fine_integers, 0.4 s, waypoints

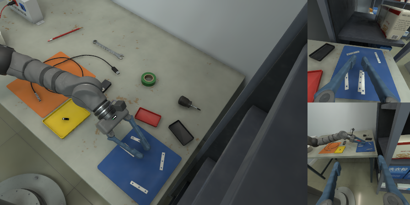R 408 -244 209, 47 80 -38, 86 -51 0, 124. L 683 94 43, 67 -59 -45, -67 -74 -3, 18. Camera 645 -156 701, 11 55 -83, 99 -7 9
40829,-24446,20895,-19364,-11027,-13043,12400,68251,9396,4293,22434,-8920,13916,1799

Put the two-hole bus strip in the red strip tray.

40828,-24443,20896,-19363,-11027,-13044,12400,67948,9533,1232,22440,-8915,13916,1799
